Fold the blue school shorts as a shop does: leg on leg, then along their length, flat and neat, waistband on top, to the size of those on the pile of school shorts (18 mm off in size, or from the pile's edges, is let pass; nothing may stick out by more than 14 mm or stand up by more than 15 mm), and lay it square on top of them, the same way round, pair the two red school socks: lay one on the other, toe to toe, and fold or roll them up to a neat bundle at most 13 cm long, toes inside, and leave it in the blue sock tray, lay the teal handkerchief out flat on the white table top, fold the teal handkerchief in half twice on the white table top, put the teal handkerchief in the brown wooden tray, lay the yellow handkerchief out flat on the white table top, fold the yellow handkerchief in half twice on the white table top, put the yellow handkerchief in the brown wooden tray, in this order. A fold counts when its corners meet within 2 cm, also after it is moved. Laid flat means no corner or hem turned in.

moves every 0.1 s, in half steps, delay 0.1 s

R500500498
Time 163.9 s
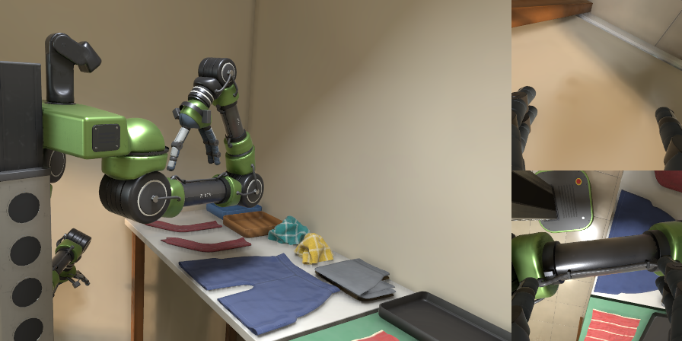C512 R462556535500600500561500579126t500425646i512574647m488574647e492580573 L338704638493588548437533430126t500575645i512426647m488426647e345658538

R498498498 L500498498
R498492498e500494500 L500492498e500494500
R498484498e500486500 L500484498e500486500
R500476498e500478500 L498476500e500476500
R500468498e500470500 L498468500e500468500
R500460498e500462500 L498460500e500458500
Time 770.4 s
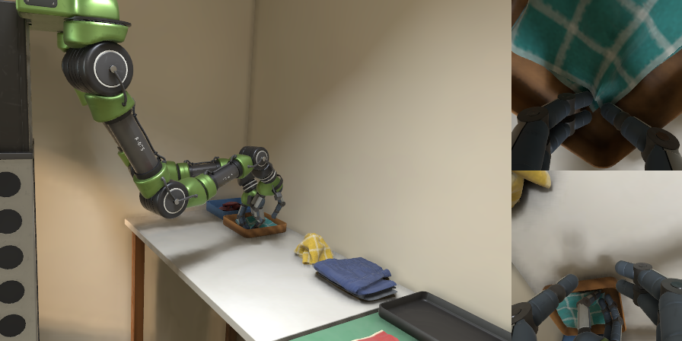C512 R513617630497598522410507457041t500471645i512528647m488529647e440584550 L500640662495600502593505462007t500512645i512488647m488488646e406583635

Lt500497501i500505500m500504500
Lt500497501i500505500m500505500
Lt500496501i500505500m500505500
Lt500495500i500506500m500505500
Lt500495500i500506499m500505500
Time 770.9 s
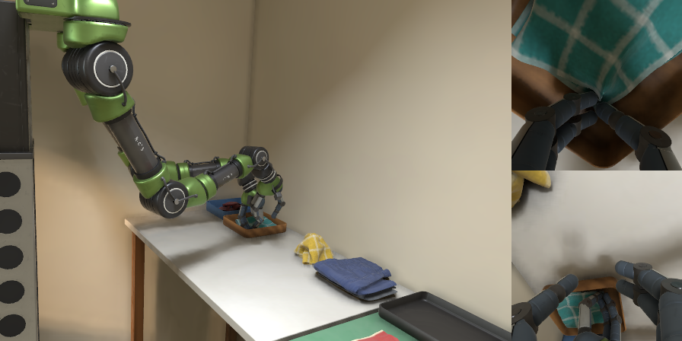C512 R513617630497598522410507457041t500471645i512528647m488529647e440584550 L500640662495600503593506462000t500507646i512492647m488495647e406583635

Li500502499m500502500
Lt500489495i500509496m500508496
Lt500480489i500517492m500516492
Lt500475483i500522488m500521488
hold
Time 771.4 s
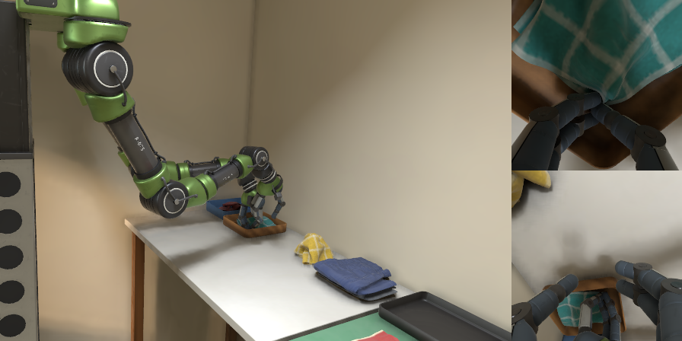C512 R513617630497598522410507457041t500471645i512528647m488529647e441584550 L500640662495600503593506463000t500502645i512496646m488498646e406583635

Lt500478485
Li500519490
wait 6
L498498498
L498492498
L498488498
L498484498
hold
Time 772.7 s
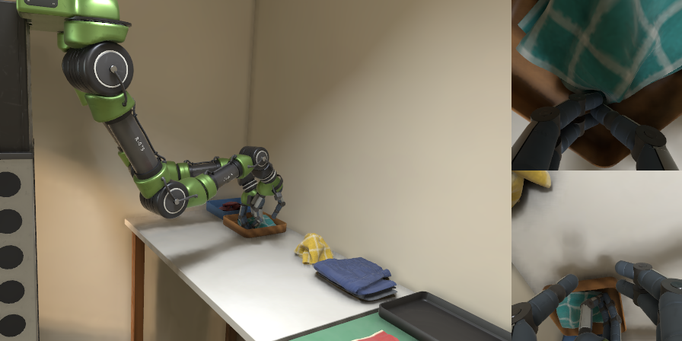C512 R513617630497598522410507457041t500471645i512528647m488529647e440584550 L500639662494600503592506462000t500502644i512498646m488498646e406583634

L498492498
hold
hold
hold
L500496498t500478486i500518490m500519489
L498492498t500489492i500508495m500509494
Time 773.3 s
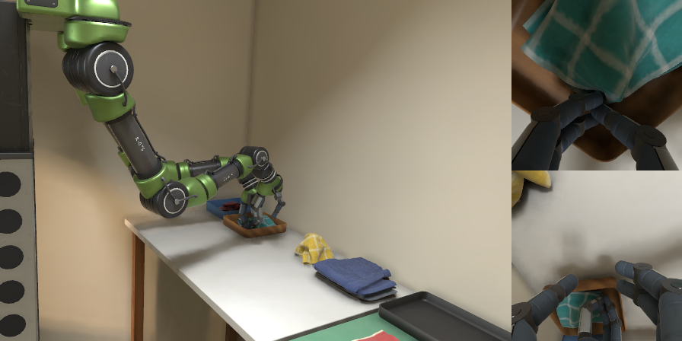C512 R513617630497598522410507457041t500471645i512528647m488529647e440584550 L499638662494600502592506462000t500502644i512498646m488498646e406583634

L498488498t500510499i500489499m500489499
L498484498t500520501i500483500m500476500
L500482500t500525503i500477502m500477502
L500482500t500519502i500482502m500483501
L500482498
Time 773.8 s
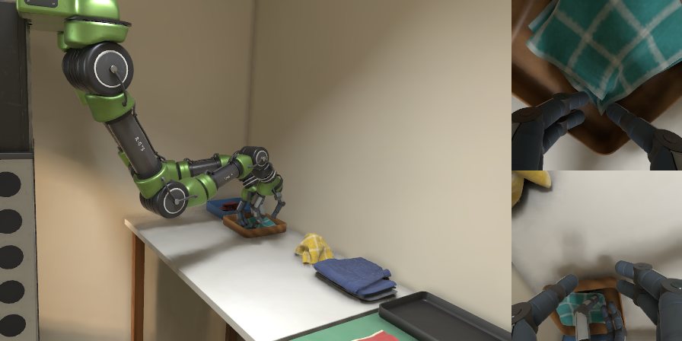C512 R513617630497598522410507457041t500471645i512528647m488529647e440584550 L499635662494600503592506462027t500523645i512479646m488477646e406583634

L498482498
L498482498
L498482498
L498482498
L500482498
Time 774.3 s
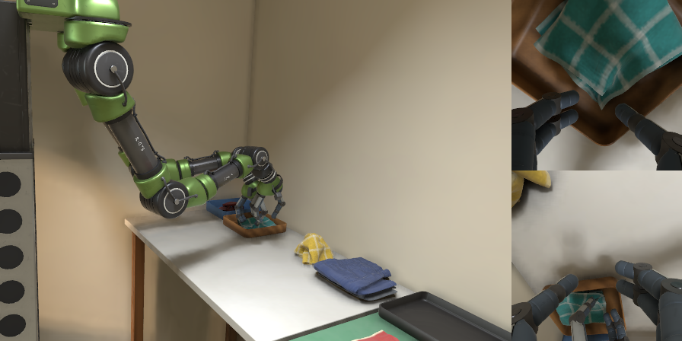C512 R513617630497598522410507457041t500471645i512528647m488529647e440584550 L499632662494600503592506462040t500529645i512473647m488472646e406583635

L500484498
L500488498
L498492498
hold
hold
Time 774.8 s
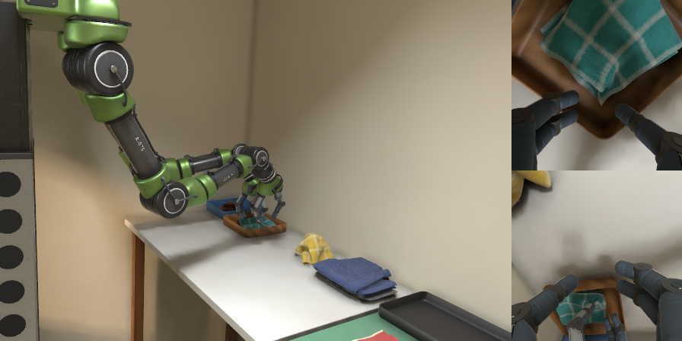C512 R513617630497598522410507457041t500471645i512528647m488529647e440584550 L500629662494600503592506462040t500529645i512473647m488472646e407582635

hold
L500500500t500492500i500508500m500508500
L500502500t500488500i500512500m500511500
L502506500t500488500i500512500m500511500
L502508502500500498500t500498500i500501500m500501500
L504510501t500493498i500506498m500505499
L504510501499500496500t500497500i500504500m500503500
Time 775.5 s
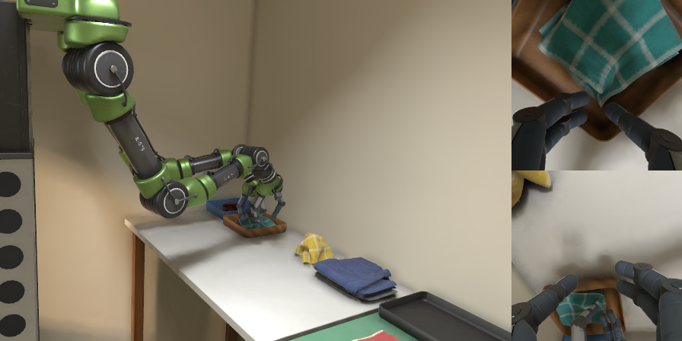C512 R513617630497598522410507457041t500471645i512528647m488529647e440584550 L500630663494600502592506462018t500518645i512483647m488482646e407582635

L504510501t500496500
L502510502m500503501
L502510502500500498500t500493497i500506498m500506498
L502510502t500500501i500501500m500502500
L502508502500500498500t500496499i500504499m500503499
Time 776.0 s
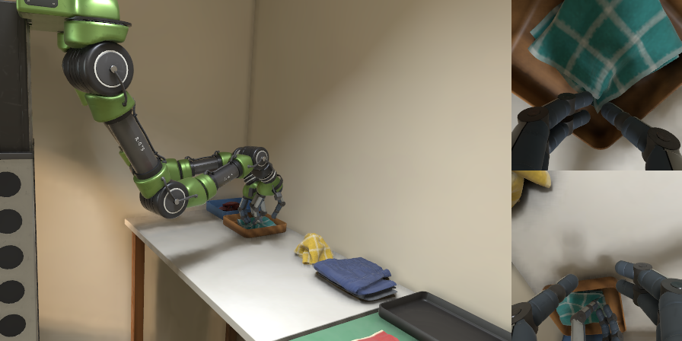C512 R513617630497598522410507457041t500471645i512528647m488529647e440584550 L501633663496600502593504462008t500512644i512488646m488487646e407582635

L502506502500500498500t500503502i500498501m500499501
L502510500t500502501
L500516500
L498520498
L498520498
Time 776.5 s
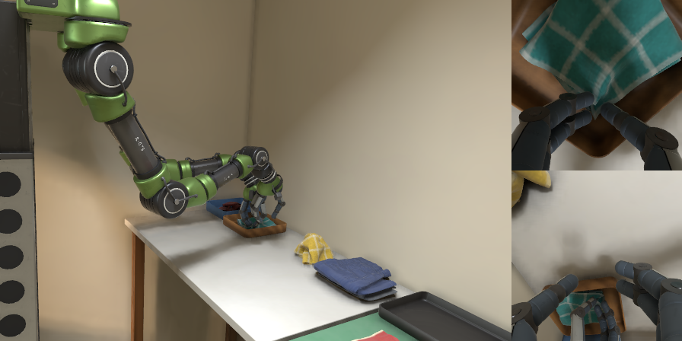C512 R513617630497598522410507457041t500471645i512528647m488529647e440584550 L502636664497600502593503462008t500513646i512488647m488488646e407582635

L498518498
L500514498
L500508498
L498504498
L498502498
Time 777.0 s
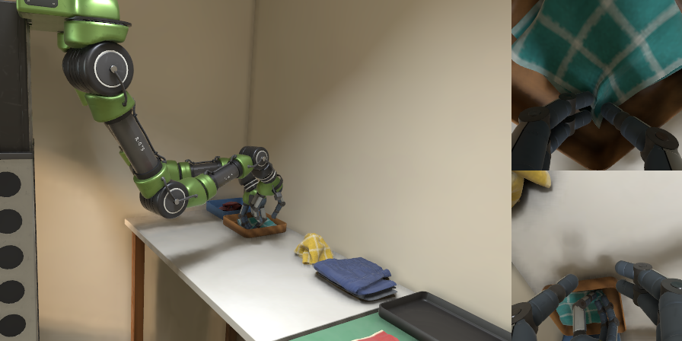C512 R513617630497598522410507457041t500471645i512528647m488529647e440584550 L502639664497600502593503462008t500513645i512488647m488488646e407582635

Lt500501500
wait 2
L498496498i500499500
L498488498t500502501
L498478498
L498472498t500501500
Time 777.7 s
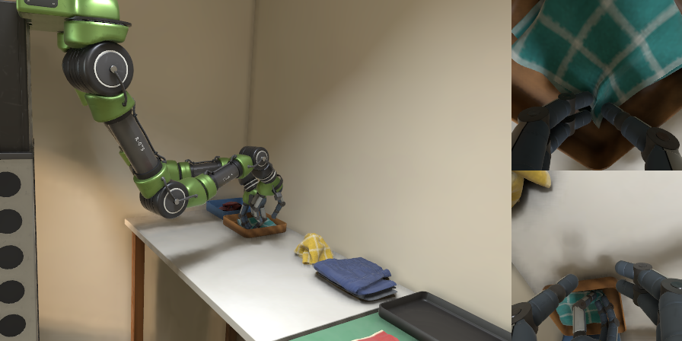C512 R513617630497598522410507457041t500471645i512528647m488529647e440584550 L502639664497600502593503462009t500514646i512487647m488488646e407582635

L498476498t500499500
hold
hold
hold
L496492499t500504500i500496500m500496500
L491486497t500513500i500488500m500487500
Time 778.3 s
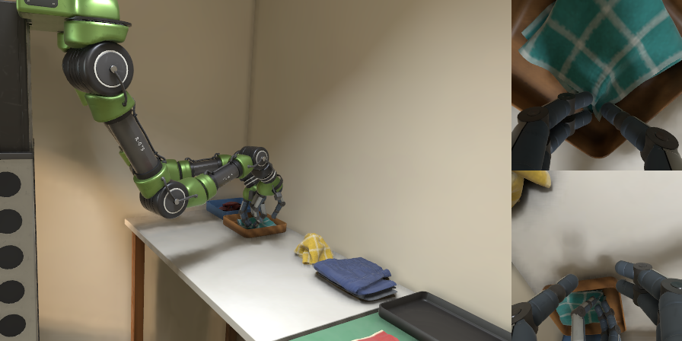C512 R513617630497598522410507457041t500471645i512528647m488529647e440584550 L502635664497600502593503462009t500513646i512487647m488488646e407582635

L485478496i500488500
L481474495
L479470495
L477468495
L477466495
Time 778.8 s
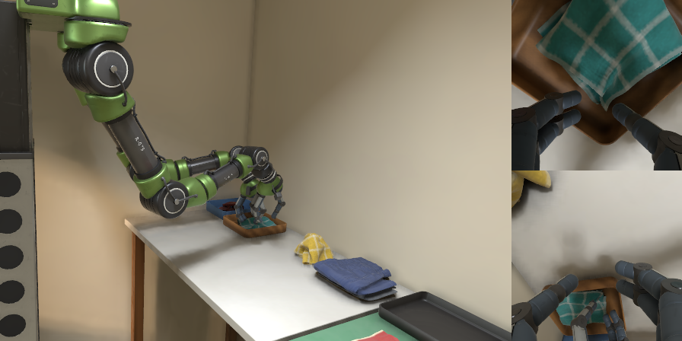C512 R513617630497598522410507457041t500471645i512528647m488529647e440584550 L499631663497600502593503462034t500526646i512475647m488475646e405583635

L477468495
L481472495
L485478496
hold
L495494497
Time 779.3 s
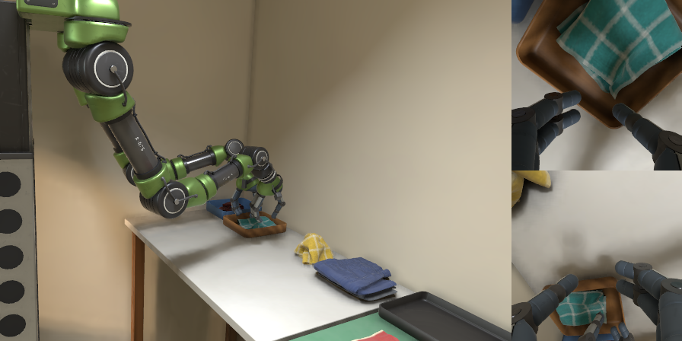C512 R513617630497598522410507457041t500471645i512528647m488529647e440584550 L495625662497600502593503462035t500526646i512474647m488475646e402585634

hold
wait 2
R498500498502504502500t500504500i500496500m500495500 L499500504506504499500
R495500497503508506500t500505500m500496500 L497500509514510496500
R495502495506514511500t500506499i500495499m500495499 L496504517523520494500
R495504493508520515500t500503500i500497500m500497500 L497506521529526492500
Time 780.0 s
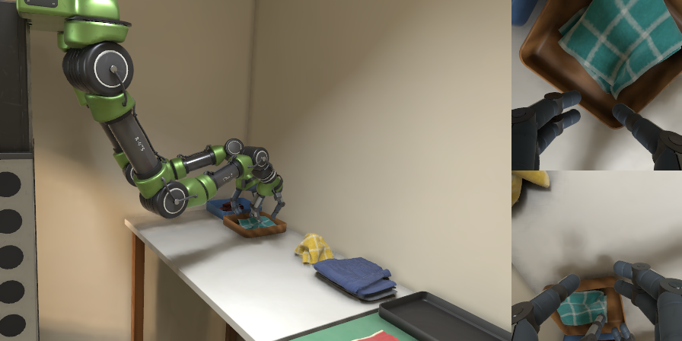C512 R513618630496597523409506458035t500474645i512526647m488525647e440584549 L494625663498600505592504460035t500526646i512474647m488475646e401585634

R495506493511522519500t500504500i500495500m500495500 L496506525533530491500
R493506493511524519500t500504500 L498506527535530491500
R493504495509524519500i500495500m500496500 L498502525537530492500
R495504495509524519500t500508497i500494498m500493498 L498498525537532492500
R497502494509524519500t500501500i500498500m500498500 L499494522537532492500
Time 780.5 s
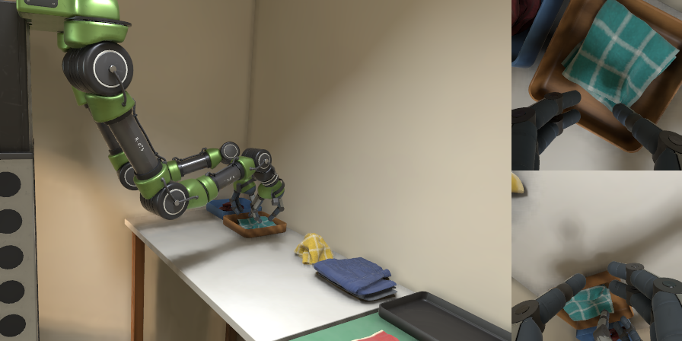C512 R512619629488595531404497473023t500480645i512520646m488520647e441584548 L494626669507596527582510444035t500526646i512474647m488475646e397588631

R497502494509526517500t500505499i500496499m500496499 L499494520538532494500
R497502494509526517500t500496502i500502501m500502501 L501492518538530494500
R497502494509526517500t500498502i500501501 L500490516536530497500
R499502494509524517500t500497501i500502501m500502501 L500488514536532497500
R501500494509524517500 L502486512536532497500
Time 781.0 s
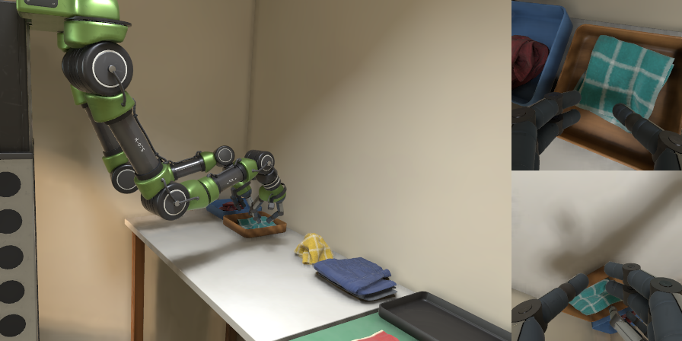C512 R511619628482590539402485491019t500482645i512517646m488517646e442584547 L495625674521584549568524431035t500526646i512474647m488475646e392590628

R501502494508526515500 L500486512536532497500
R501500494508526515500 L502482512538530496500
R503500493508526515500 L501482506538530498500
R503500493508526515500 L502478502538532498500
R505500493508526515500 L502476500536532499500
